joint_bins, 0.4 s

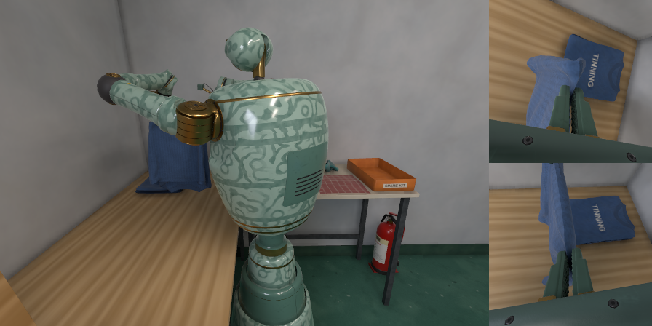R joints 110 24 -86 121 90 -88 -106, 446 31 1217, 60 39 -70, 73 -62 28, 7. L joints 116 31 -97 92 -133 107 79, 573 175 1217, 45 15 -88, 74 -62 28, 5. Torso joints 390. Base. Camera -549 527 1357, 76 -57 -31, -61 -79 -4

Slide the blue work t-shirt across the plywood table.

128 128 128 128 128 128 128 10 128 128 128 128 128 128 128 0 128 128 128 128
